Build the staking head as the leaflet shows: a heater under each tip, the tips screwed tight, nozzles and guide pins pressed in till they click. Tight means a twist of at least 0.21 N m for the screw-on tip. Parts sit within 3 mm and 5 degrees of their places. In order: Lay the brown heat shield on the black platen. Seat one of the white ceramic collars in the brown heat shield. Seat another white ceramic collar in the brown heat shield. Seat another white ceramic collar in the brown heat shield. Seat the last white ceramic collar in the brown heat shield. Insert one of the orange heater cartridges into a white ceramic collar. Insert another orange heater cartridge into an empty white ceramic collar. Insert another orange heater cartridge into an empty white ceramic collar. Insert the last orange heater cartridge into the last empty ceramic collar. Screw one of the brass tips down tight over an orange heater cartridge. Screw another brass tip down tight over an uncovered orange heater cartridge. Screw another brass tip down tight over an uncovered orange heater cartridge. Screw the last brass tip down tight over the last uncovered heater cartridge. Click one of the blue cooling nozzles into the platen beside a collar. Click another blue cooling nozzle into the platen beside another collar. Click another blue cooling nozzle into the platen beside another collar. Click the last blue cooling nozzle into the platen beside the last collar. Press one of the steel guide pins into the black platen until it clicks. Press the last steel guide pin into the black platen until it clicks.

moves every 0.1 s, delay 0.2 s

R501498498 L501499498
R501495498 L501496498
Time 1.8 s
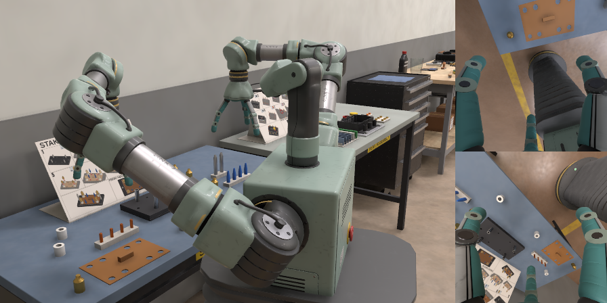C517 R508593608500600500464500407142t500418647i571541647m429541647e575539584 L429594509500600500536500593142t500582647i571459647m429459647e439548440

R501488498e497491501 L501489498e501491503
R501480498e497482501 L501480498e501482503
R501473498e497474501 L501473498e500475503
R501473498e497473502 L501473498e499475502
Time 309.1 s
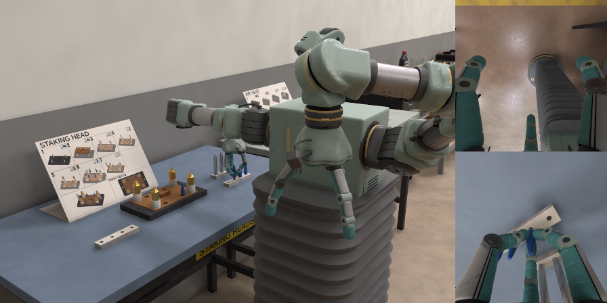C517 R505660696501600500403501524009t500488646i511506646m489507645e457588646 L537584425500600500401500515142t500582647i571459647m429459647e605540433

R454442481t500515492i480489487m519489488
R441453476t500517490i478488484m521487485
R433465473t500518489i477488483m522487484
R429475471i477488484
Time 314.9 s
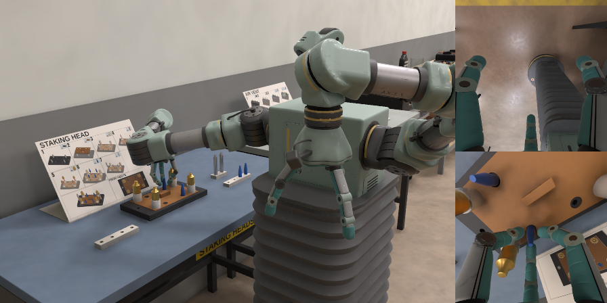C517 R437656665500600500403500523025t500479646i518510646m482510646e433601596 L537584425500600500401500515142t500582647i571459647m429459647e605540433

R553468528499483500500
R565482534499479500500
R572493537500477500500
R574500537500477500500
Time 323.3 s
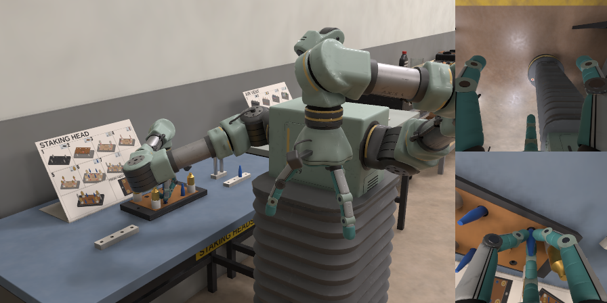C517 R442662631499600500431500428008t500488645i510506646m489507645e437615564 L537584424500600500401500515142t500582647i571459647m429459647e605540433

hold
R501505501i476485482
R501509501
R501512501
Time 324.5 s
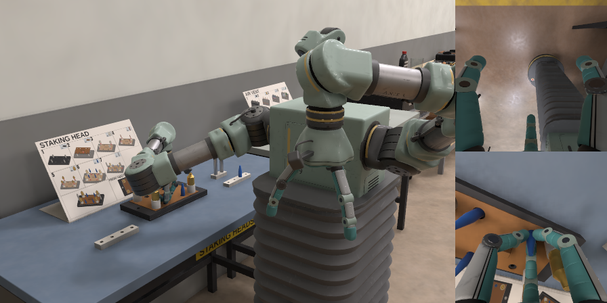C517 R442664631499600500431499428008t500488645i510505646m489507645e438617564 L537584424500600500401500515142t500582647i571459647m429459647e605540433

hold
Rt500514492i481489487m518490488
Rt500505498i493496497m506496497
Rt500499500i501500500m499500500
Rt500498500i502501500m498501500
Rt500497499i502501499m498501499
Rt500497499i502501499m498501499
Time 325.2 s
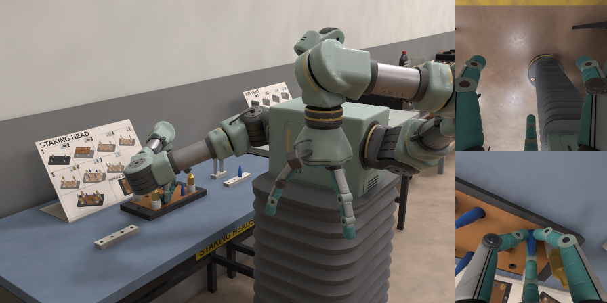C517 R442664631499600500431499428011t500487646i511506646m488507646e438617564 L537584424500600500401500515142t500582647i571459647m429459647e606540433

Rt500498500m498501500
Rm499500500
R501496500t500497501i504502501m498501501
R501484500t500496501i504503501m497501501
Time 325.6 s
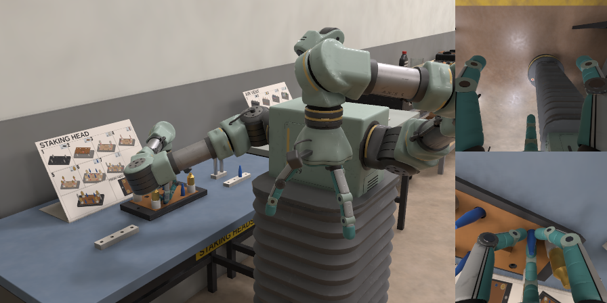C517 R442664632499600500431500428017t500483645i514508645m485509645e438617564 L537584424500600500401500515142t500582647i571459647m429459647e606540433

R501469500m497502501
R504456503t500498501
R509451507i501501500
R522455519
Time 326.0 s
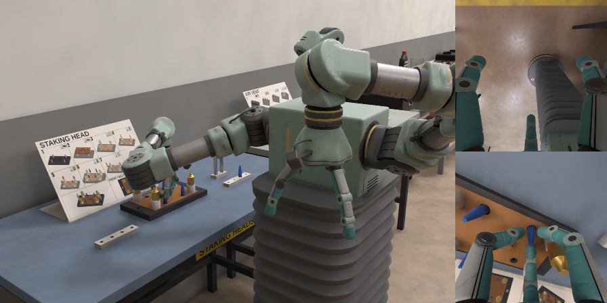C517 R442658632499600500431500428024t500480646i517510646m483510646e436613564 L537584424500600500401500515142t500582647i571459647m429459647e605540433

R535463532t500499500i501500500
R548475544
R554485551
R558493554
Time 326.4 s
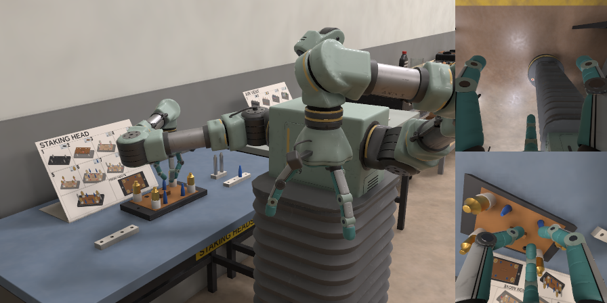C517 R450643641499600500431499428026t500479647i518511646m482511646e431595576 L537584424500600500401500515142t500582647i571459647m429459647e606540433

R559496555
R559497554
R559497554
R560496554
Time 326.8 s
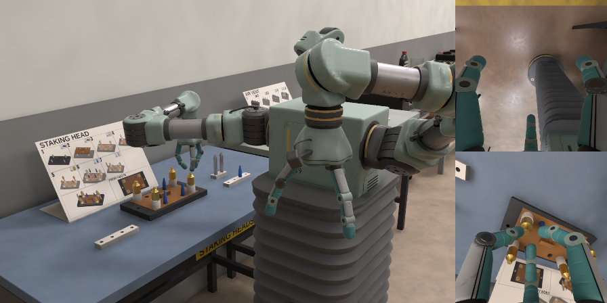C517 R468642659499600499431499428027t500478647i518510646m482511646e433589601 L537584425500600500401500515142t500582647i571459647m429459647e605540433

R560497555
R560497555501500499500
R560497555
R559500555
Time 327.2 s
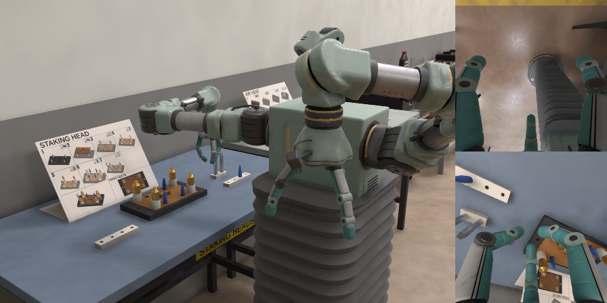C517 R484641676499600499431499428027t500478647i518510646m482511646e439587621 L537584424500600500401500515142t500582647i571459647m429459647e605540433

R558504553
R551513547
R543521538
R528528525
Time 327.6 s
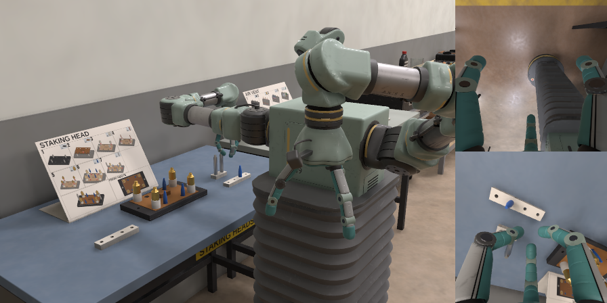C517 R502642695500600499431499428027t500478647i518510646m482511646e453586642 L537584425500600500401500515142t500582647i571459647m429459647e605540433

R515529513
R506522505
hold
hold
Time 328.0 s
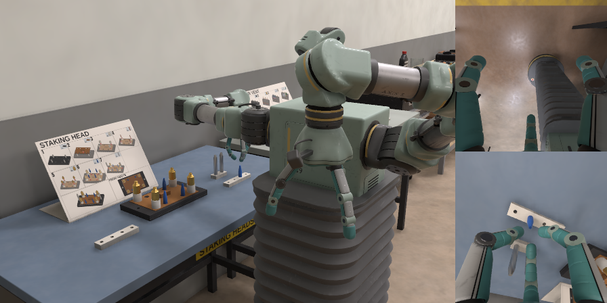C517 R511652703500600500431500428027t500478647i518510646m482511646e464587653 L537584425500600500401500515142t500582647i571459647m429459647e605540433

hold
hold
R501510500
R501520500
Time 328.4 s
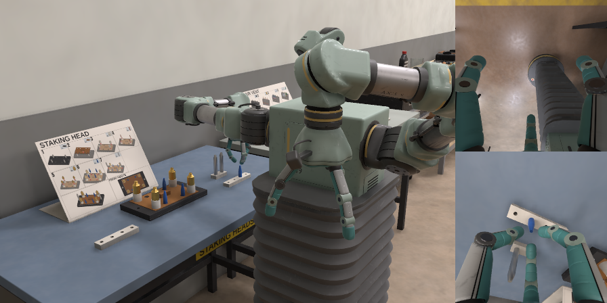C517 R511653704500600500431500428027t500478647i518510646m482511646e465587653 L537584424500600500401500515142t500582647i571459647m429459647e605540433

R501527500499500500500
R501527500
R501524500
R501520500
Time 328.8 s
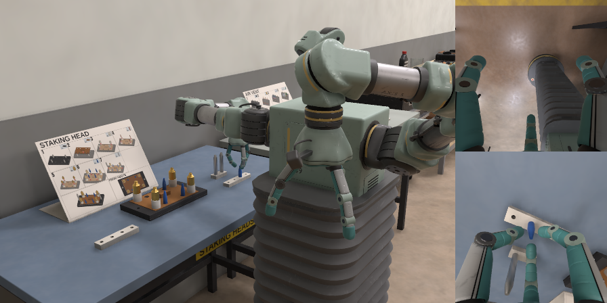C517 R511660704500600499431500428027t500478647i518510646m482511646e465588653 L537584424500600500401500515142t500582647i571459647m429459647e605540433

R501513500
hold
hold
R502499500t500504500i497498500m503498500
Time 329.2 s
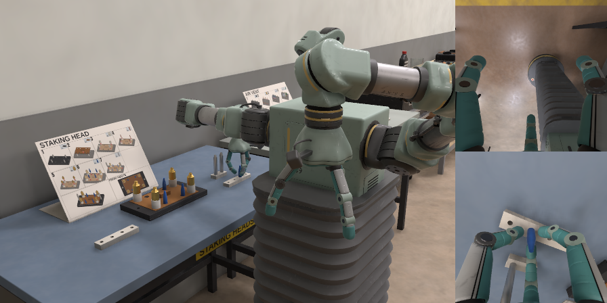C517 R511666704500600499431500428027t500478647i518510646m482511646e466590654 L537584425500600500401500515142t500582647i571459647m429459647e605540433

Rt500508500i493496500m506496500
Rt500505498i493496497m506496497
Rt500502500i498499500m501499500
Rt500504501i497498501m502499501
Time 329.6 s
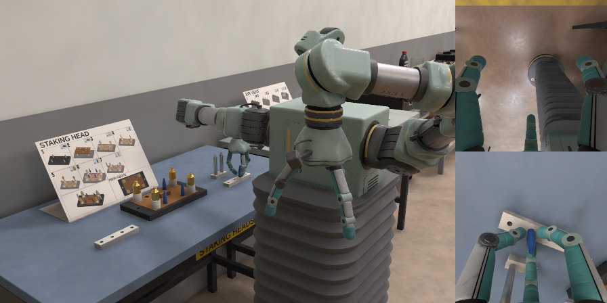C517 R511666703500600499431500428017t500484647i515508647m486508646e466590654 L537584424500600500401500515142t500582647i571459647m429459647e605540433

Rt500503501i502501501m497502502
Rt500502499i497499499m502499499
Rt500508495i488493493m511494494
Rt500510494i486492492m514492492
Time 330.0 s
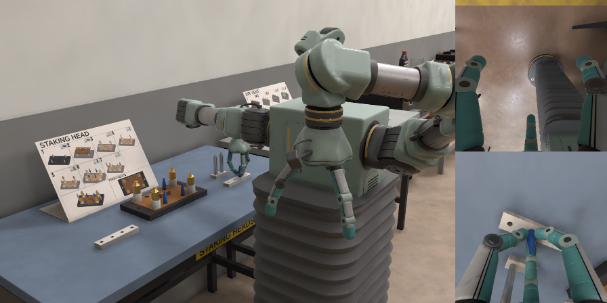C517 R511666704500600499431500428014t500486647i513507647m486508647e466590654 L537584424500600500401500515142t500582647i571459647m429459647e605540433

Rt500508496i488493493m511494494
Rt500510495i486492491m513492492
Rt500512493i483490489m516491490
hold
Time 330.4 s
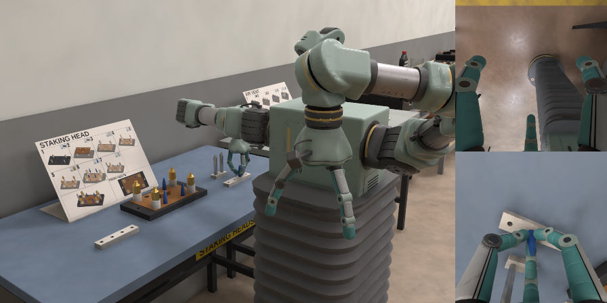C517 R511666704500600499431500428010t500488645i511506646m488507645e466590654 L537584425500600500401500515142t500582647i571459647m429459647e605540433

Rt500513493i483490489m517491490
Ri482490488m517490489
R500491500i481489488m518489489
R499478499i481489487m518489488
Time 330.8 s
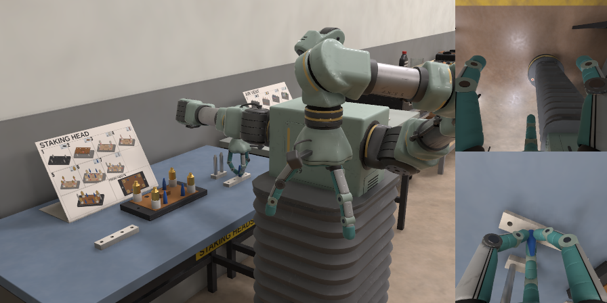C517 R511666704500600499431500428009t500488645i511506645m489507645e466590654 L537584424500600500401500515142t500582647i571459647m429459647e605540433

R490468494500493500500t500514492m519489488
R474465484500482501500i480489487m519489487
R455470474500469501500
R440477465500460501500
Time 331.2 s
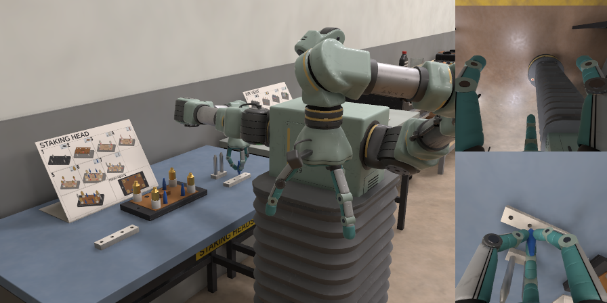C517 R508658702500600499436500423009t500488645i511506645m489506645e462588651 L537584425500600500401500515142t500582647i571459647m429459647e605540433

R432483460500454500500t500516490i478487484m521488485e448496444
R428486458500452500500t500517490i477487483m522487484e449497438
R428487458499451500500e455498435
R428488457499451500500
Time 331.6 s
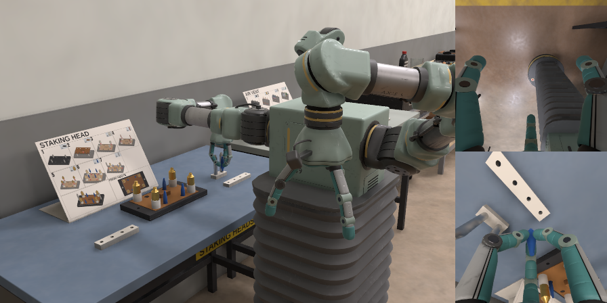C517 R490652690500600500472500404008t500488645i511506645m489506645e450586638 L537584424500600500401500515142t500582647i571459647m429459647e605540433

R428488457499450500500
R427488457499450501500
R427488457499450501500
R427488457499451501500
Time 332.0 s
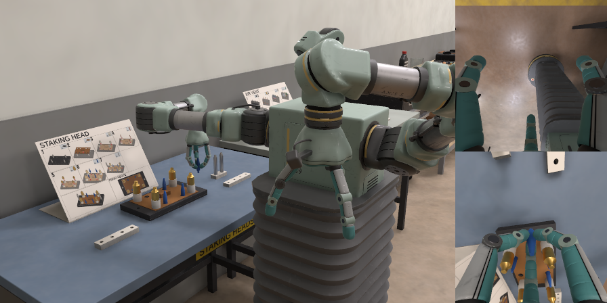C517 R463648673501600500535500406008t500488645i511506645m489506645e435584610 L537584424500600500401500515142t500582647i571459647m429459647e605540433

R427491457500451501500
R427497458500451501500
R432507460500454501500
R441520466500459501500e496509462
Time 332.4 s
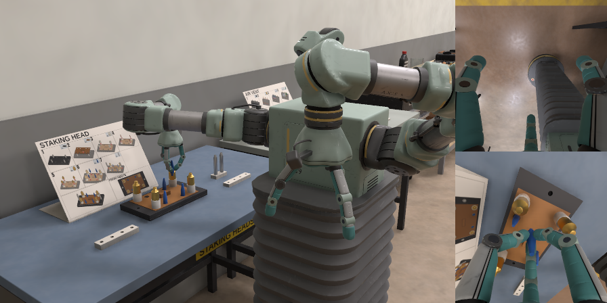C517 R442645660500600500576500434008t500488645i511506645m489506645e432579595 L537584424500600500401500515142t500582647i571459647m429459647e605540433

R457530475500470500500e497519475
R475536485500483500500
R489531493
R497519497500498501500
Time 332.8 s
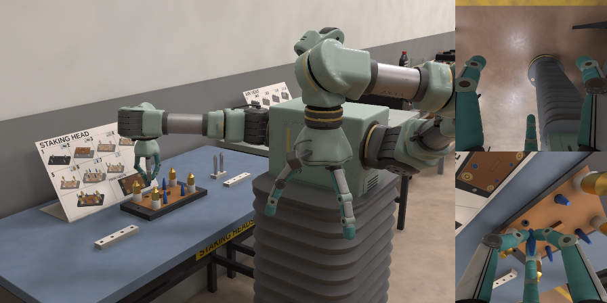C517 R424652649501600500596499473008t500488645i511506645m489506645e431580581 L537584424500600500401500515142t500582647i571459647m429459647e606540433

hold
hold
hold
hold
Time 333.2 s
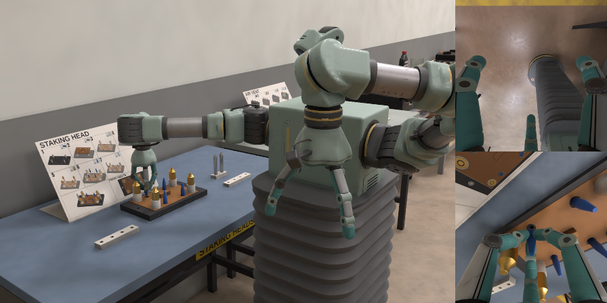C517 R422659647500600500597500476008t500488645i511506645m489506645e430585580 L537584425500600500401500515142t500582647i571459647m429459647e606540433

hold
R502501501
R502503502
R502505501
R502505501i478486483
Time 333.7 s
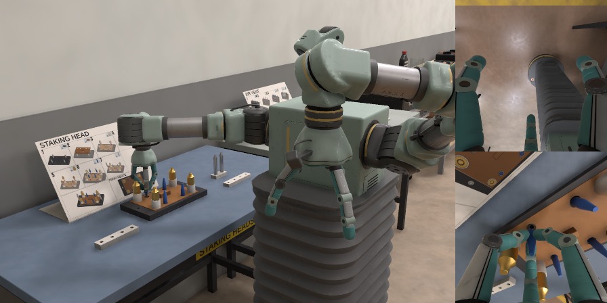C517 R422659647500600500597500476008t500488645i511506645m489506645e430586580 L537584424500600500401500515142t500582647i571459647m429459647e606540433

R502505500
R501505500
R501503500
hold
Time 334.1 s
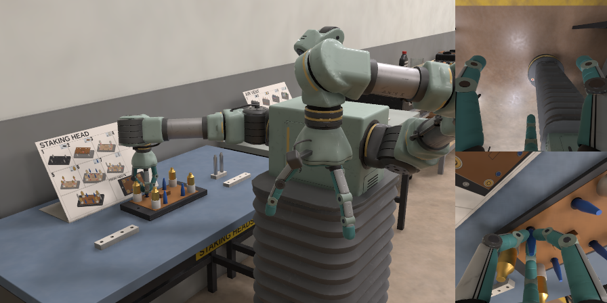C517 R422661648500600500597500476008t500488645i511505645m489506645e430587580 L537584424500600500401500515142t500582647i571459647m429459647e606540433

hold
hold
R501505500
R501509500
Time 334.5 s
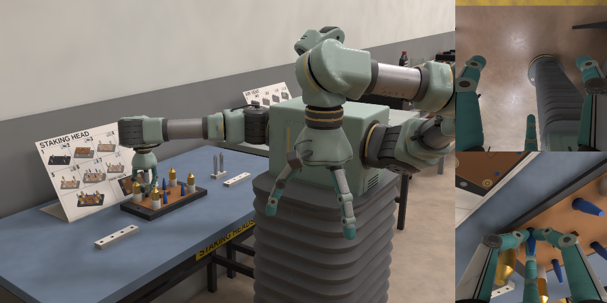C517 R422662648500600500597500476008t500488645i511505645m489506645e431587580 L537584424500600500401500515142t500582647i571459647m429459647e606540433

R501512500
R501512500
R501511500
hold
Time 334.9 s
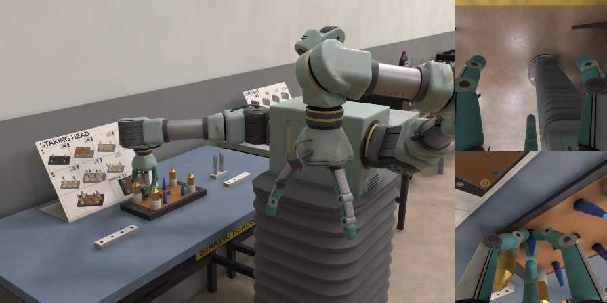C517 R422664647500600500597500476008t500488645i511505645m489506644e431589581 L537584424500600500401500515142t500582647i571459647m429459647e606540433

R501502500t500518490i477488484m522488485
R500497500
R500496500
hold
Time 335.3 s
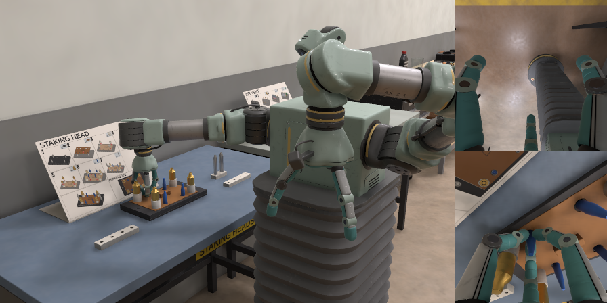C517 R422664647500600500597500476008t500488645i511505645m489506644e431589581 L537584424500600500401500515142t500582647i571459647m429459647e606540433

hold
hold
Rt500513493i482489488m518490489
Rt500505498i493496497m506496497
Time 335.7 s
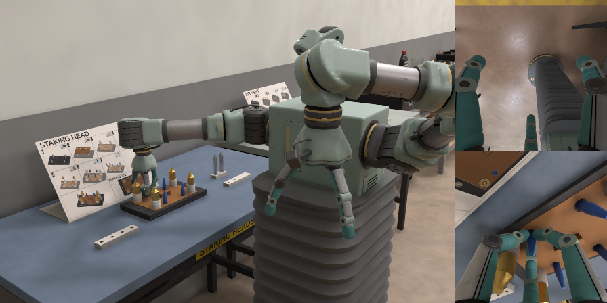C517 R422664647500600500597500476008t500488645i511506645m489506645e431589581 L537584425500600500401500515142t500582647i571459647m429459647e606540433

Rt500499500i500501500m499500500
Rt500498500i501501500m498501500
Rt500497499i502501499m498501499
Rt500497499i502501499m498501499
hold
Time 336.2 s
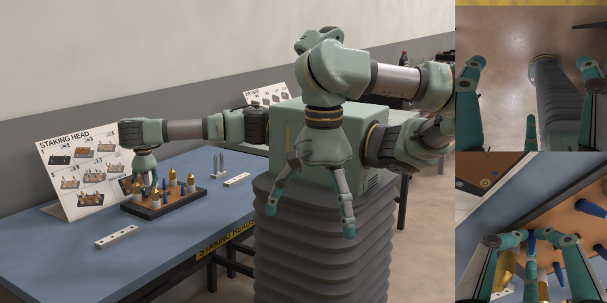C517 R422664647500600500597500476013t500486646i512507646m487507646e431588580 L537584424500600500401500515142t500582647i571459647m429459647e606540433

Rt500499500
R502496500t500497501i503502501m498501501
R502483500t500496501i504502501m497502501
R502468501t500496501i503502501m497502501
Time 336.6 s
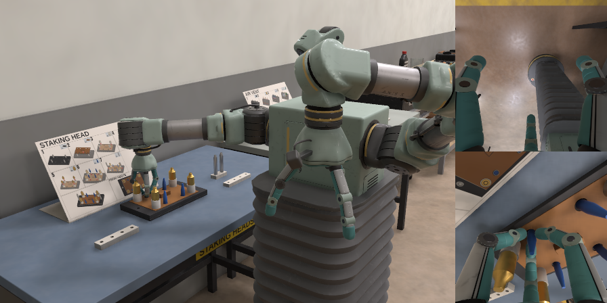C517 R422664647500600500597500476017t500483645i514508645m485508645e431588580 L537584424500600500401500515142t500582647i571459647m429459647e606540433

R505455503i502502501m498502501
R510450508499501500500t500498501i502501501m498501501
R523454520499505500500
R537462533500510500500
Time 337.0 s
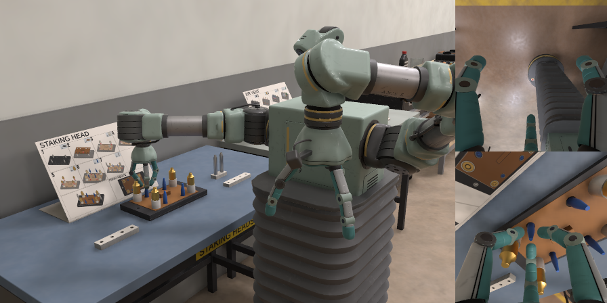C517 R423654648500600500597500476025t500479646i518510646m482510646e430583580 L537584424500600500401500515142t500582647i571459647m429459647e606540433

R550474544500514500500
R557483551500516500500
R559490553500517500500
R561493554500517500500e515506559
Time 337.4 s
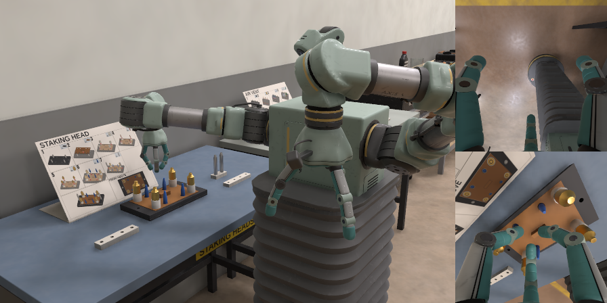C517 R434642659500600500594500466027t500478647i519510647m481511646e431575589 L537584424500600500401500515142t500582647i571459647m429459647e606540433

R561494554500517500500
R561494554500517500500
R561494554500517500500
R561494554500517500500
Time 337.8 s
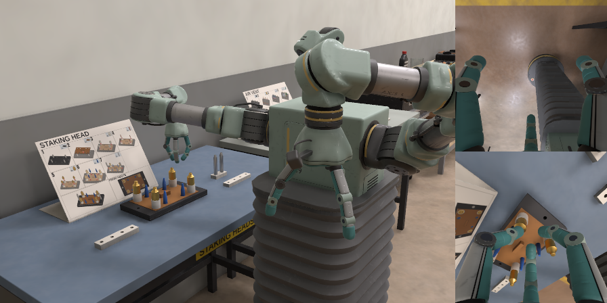C517 R455640680500600499584500446027t500478647i519510647m481511646e437576614 L537584425500600500401500515142t500582647i571459647m429459647e605540433

R562494555501518500500
R560495554501517500500
R555497549501516500500
R547500541501513500500
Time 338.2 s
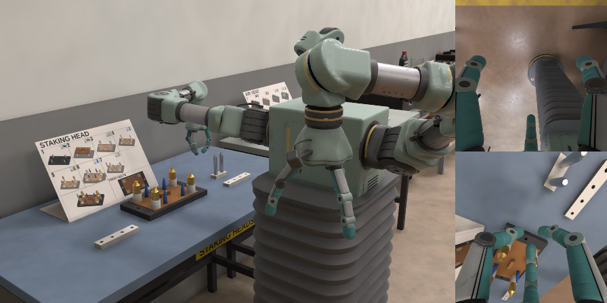C517 R473638699500600499572500430027t500478647i519510647m481510646e448581635 L537584425500600500401500515142t500582647i571459647m429459647e605540433

R532508527501509500500
R519515515
R508514506
hold
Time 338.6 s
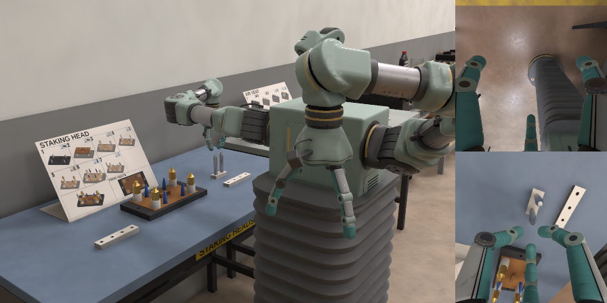C517 R485641711500600500563500422027t500478647i519510647m481510646e458586647 L537584425500600500401500515142t500582647i571459647m429459647e605540433

R502502501500500500500
hold
hold
hold
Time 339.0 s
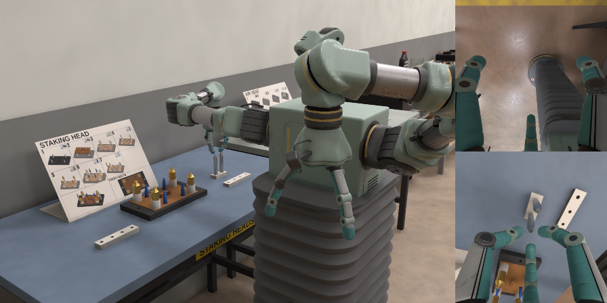C517 R486643711500600500563500422027t500478647i519510647m481510646e458586647 L537584424500600500401500515142t500582647i571459647m429459647e605540433

R501508500
R501517501
R501525500
R501526500
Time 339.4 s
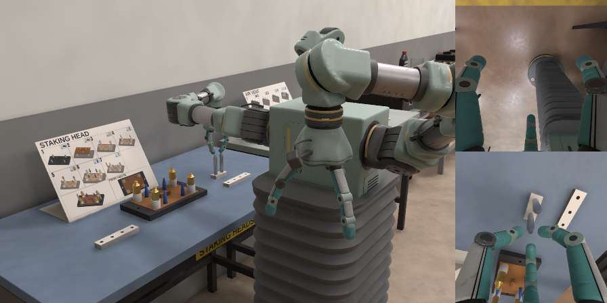C517 R486645711500600500563500422027t500478647i519510647m481511646e459587648 L537584424500600500401500515142t500582647i571459647m429459647e605540433

R501524500
R501522500
R502518500
R502515500
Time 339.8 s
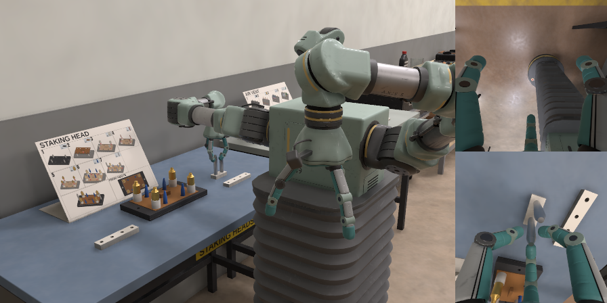C517 R486654711500600500563500422027t500478647i519510647m481511646e459588648 L537584425500600500401500515142t500582647i571459647m429459647e605540433

R502510500
hold
hold
Rt500505500i496498500m503498500
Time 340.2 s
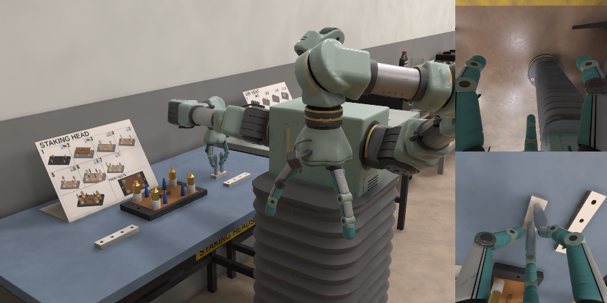C517 R486658711500600500563500422027t500478647i519510647m481511646e459589648 L537584424500600500401500515142t500582647i571459647m429459647e605540433

Rt500511500i495498500m509495500
Rt500505500i495498500
Rt500505500i495497500m504498500
Rt500500499i495497500
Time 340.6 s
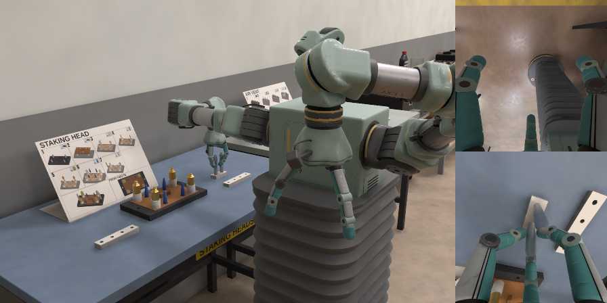C517 R486658711500600500563500422017t500485647i515509647m486508647e459589648 L537584424500600500401500515142t500582647i571459647m429459647e605540433

Rt500508497i493496496m507496496
Rt500512494i488493492m514492492
Rt500514493i486492490m516491490
Rt500512494i487492492m515491491
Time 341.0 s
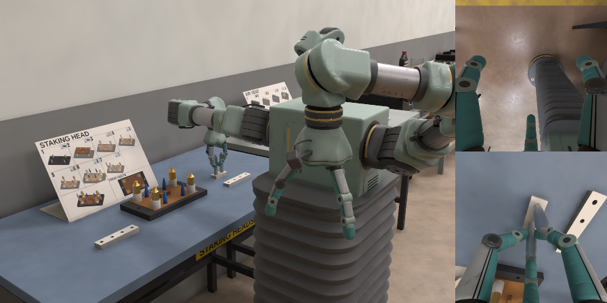C517 R486658711500600500563500422011t500487646i512507646m489507646e459589648 L537584425500600500401500515142t500582647i571459647m429459647e605540433

Rt500511494i488492492m514491491
Ri487492492
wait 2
R501486500t500512494i486491491m515490490
R499475497
R490471485
